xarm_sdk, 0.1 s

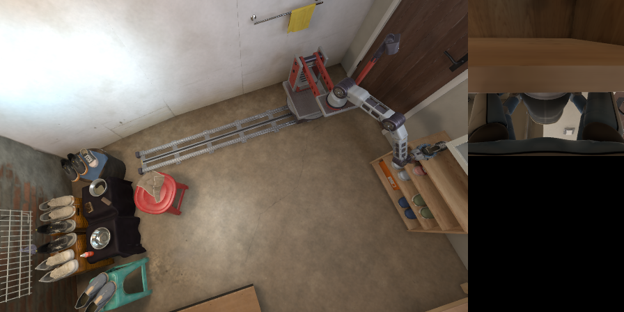R 950 506 662, -5 100 1, -100 -5 -3, 56, tips 19 -38 146, 18 34 145, -18 33 146, -18 -37 146. Base. Camera 1093 -1006 2340, -32 1 -95, 28 96 -8
arm.set_servo_cartesian([949.6, 506.4, 661.9, -67.6, 88.0, 25.1])
arm.set_gripper_position(377)
arm.move_thumb(18.5, -38.3, 146.1)
arm.move_index(18.4, 33.7, 145.4)
arm.move_middle(-18.4, 33.2, 145.8)
arm.move_ring(-18.4, -36.8, 146.2)
base.move(0.0, 0.0, 0.0)

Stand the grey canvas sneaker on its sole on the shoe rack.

arm.set_servo_cartesian([949.3, 506.4, 661.9, -66.1, 88.0, 26.6])
arm.set_gripper_position(509)
arm.move_thumb(18.5, -48.3, 146.1)
arm.move_index(18.4, 46.7, 146.4)
arm.move_middle(-18.4, 47.2, 145.8)
arm.move_ring(-18.4, -46.8, 146.2)
base.move(0.0, -0.2, 0.0)
